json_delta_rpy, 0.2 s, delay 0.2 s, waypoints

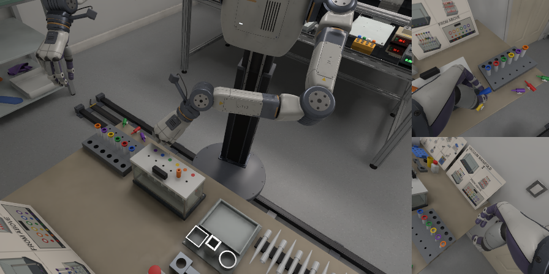R 548 -468 1073, 7 13 -99, 98 20 10, 26, tips 15 26 124, 24 67 125, 6 67 125, -10 41 66, -21 39 59. L 501 -174 917, -26 -33 -91, -91 39 13, 1, tips 15 -36 125, 16 -59 126, 7 -44 67, -10 -41 60, -22 -41 54. Camera 1085 157 1593, -68 -20 -71, -37 92 9

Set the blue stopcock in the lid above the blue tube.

{"right": {"position": {"x": 25.3, "y": 95.8, "z": 2.6}, "rotation": {"roll": 8.7, "pitch": -4.2, "yaw": 12.3}, "thumb": {"thumb_x": 0.1, "thumb_y": -0.2, "thumb_z": 0.0}, "index": {"index_x": 0.0, "index_y": 0.1, "index_z": 0.0}, "middle": {"middle_x": 0.3, "middle_y": -0.5, "middle_z": 0.0}, "ring": {"ring_x": -0.1, "ring_y": 0.1, "ring_z": 0.2}, "little": {"little_x": 0.3, "little_y": 0.0, "little_z": -0.1}}, "left": {"position": {"x": 62.6, "y": -16.7, "z": 74.2}, "rotation": {"roll": -23.3, "pitch": 17.0, "yaw": -1.4}, "grip": 0.00, "thumb": {"thumb_x": 1.0, "thumb_y": -9.5, "thumb_z": -3.1}, "index": {"index_x": 2.0, "index_y": 9.4, "index_z": -2.6}, "middle": {"middle_x": -0.1, "middle_y": 0.1, "middle_z": 0.5}, "ring": {"ring_x": -0.1, "ring_y": 0.8, "ring_z": 0.9}, "little": {"little_x": 0.9, "little_y": 1.3, "little_z": 1.0}}}
